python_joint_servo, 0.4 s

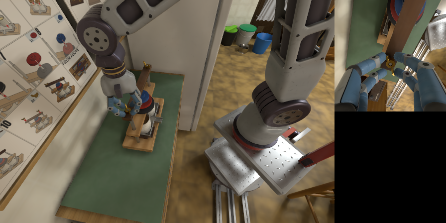R joints 30 16 106 0 58 168, 693 -249 293, 0 1 -100, -95 32 0, 13, tips 18 -14 147, 18 15 147, -18 15 146, -18 -15 146. Torso joints 454. Base. Camera 742 97 688, -31 -53 -79, -86 51 0
arm.servo_j([0.526, 0.286, 1.842, 0.008, 1.014, 2.933])
arm.gripper.move(0.013)
arm.move_thumb(0.018, -0.014, 0.147)
arm.move_index(0.018, 0.015, 0.147)
arm.move_middle(-0.018, 0.015, 0.146)
arm.move_ring(-0.018, -0.015, 0.146)
torso.move(0.454)
base.move(0.000, 0.000, 0.000)

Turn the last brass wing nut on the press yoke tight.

arm.servo_j([0.526, 0.277, 1.824, 0.007, 1.043, 2.661])
arm.gripper.move(0.012)
arm.move_thumb(0.018, -0.013, 0.146)
arm.move_middle(-0.018, 0.013, 0.146)
arm.move_ring(-0.018, -0.015, 0.147)
